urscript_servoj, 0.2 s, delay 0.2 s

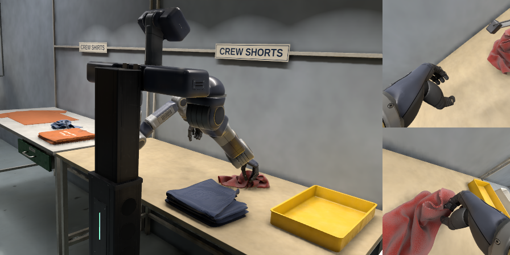R joints -8 55 -53 43 4 -81 86, 637 -51 49, 0 0 -100, 76 -65 0, 6, tips 15 37 124, 21 58 125, 4 57 125, -13 50 122, -28 53 109. L joints 41 45 -43 95 27 -89 12, 565 264 202, 0 0 -100, -100 0 0, 47, tips 15 -16 124, 21 -78 125, 4 -78 125, -12 -78 122, -28 -80 109. Torso joints 648. Base. Camera -710 -883 612, 72 66 -20, 69 -73 6
servoj([-0.1326, 0.9626, -0.9230, 0.7486, 0.0686, -1.4130, 1.4923]) # right
rq_move(238) # right
set_thumb([0.015, 0.037, 0.124]) # right
set_index([0.021, 0.058, 0.125]) # right
set_middle([0.004, 0.057, 0.125]) # right
set_ring([-0.013, 0.050, 0.122]) # right
set_little([-0.028, 0.053, 0.109]) # right
servoj([0.7136, 0.7800, -0.7485, 1.6587, 0.4690, -1.5520, 0.2113]) # left
rq_move(130) # left
set_thumb([0.015, -0.016, 0.124]) # left
set_index([0.021, -0.078, 0.125]) # left
set_middle([0.004, -0.078, 0.125]) # left
set_ring([-0.012, -0.078, 0.122]) # left
set_little([-0.028, -0.080, 0.109]) # left
set_torso([0.648])
set_base([0.000, 0.000, 0.0000])

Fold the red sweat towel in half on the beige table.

rq_move(255) # right
set_thumb([0.015, 0.044, 0.125]) # right
set_index([0.021, 0.050, 0.126]) # right
set_middle([0.004, 0.050, 0.125]) # right
set_ring([-0.013, 0.047, 0.122]) # right
set_little([-0.028, 0.048, 0.109]) # right
rq_move(129) # left
set_thumb([0.015, -0.015, 0.124]) # left
set_index([0.021, -0.079, 0.126]) # left
set_ring([-0.012, -0.078, 0.121]) # left
set_base([0.000, 0.000, 0.0001])
